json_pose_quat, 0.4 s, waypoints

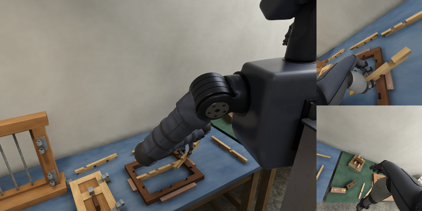R 460 -312 1485, 0 0 -100, 100 0 0, 96, tips 15 -12 123, 21 106 124, 4 106 125, -13 107 122, -28 104 102. L 421 199 966, -5 -2 -100, -73 -68 5, 11, tips 15 -33 125, 24 -58 126, 6 -59 126, -10 -41 61, -21 -40 55. Base. Camera -445 432 1653, 90 -10 -41, -13 -99 -4
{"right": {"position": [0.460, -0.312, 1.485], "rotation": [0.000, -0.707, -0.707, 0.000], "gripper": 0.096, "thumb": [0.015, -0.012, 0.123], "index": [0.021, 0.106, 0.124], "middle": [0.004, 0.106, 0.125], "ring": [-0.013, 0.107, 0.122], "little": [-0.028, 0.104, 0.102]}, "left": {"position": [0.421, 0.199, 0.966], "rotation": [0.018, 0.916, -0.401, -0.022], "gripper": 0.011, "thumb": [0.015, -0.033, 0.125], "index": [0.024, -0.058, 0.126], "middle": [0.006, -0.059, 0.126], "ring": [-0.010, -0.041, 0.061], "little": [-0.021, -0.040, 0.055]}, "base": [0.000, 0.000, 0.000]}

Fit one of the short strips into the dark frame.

{"right": {"position": [0.460, -0.311, 1.485]}, "left": {"position": [0.405, 0.239, 0.966], "rotation": [0.030, 0.984, -0.166, -0.059], "gripper": 0.000, "thumb": [0.016, -0.039, 0.123], "index": [0.024, -0.055, 0.125], "middle": [0.006, -0.057, 0.125], "little": [-0.021, -0.040, 0.054]}, "base": [0.000, 0.000, 0.001]}
